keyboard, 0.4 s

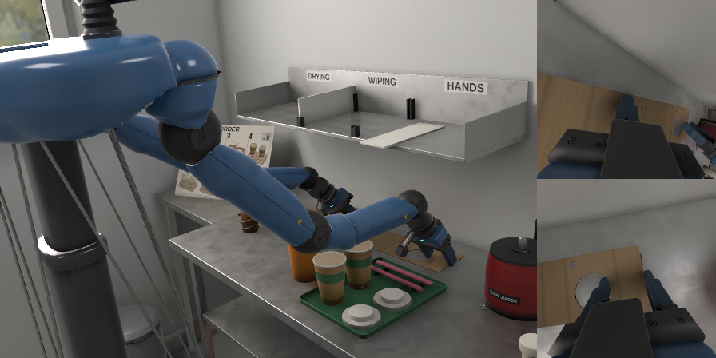R 398 706 1323, 42 85 33, 63 0 -78, 62. L 227 704 1615, 71 70 -3, 52 -56 -64, 0. Base. Camera 724, -3 31 95, 99 10 0

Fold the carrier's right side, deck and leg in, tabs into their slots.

R> a3 r31 w5 k9 l7 x4 L> s1
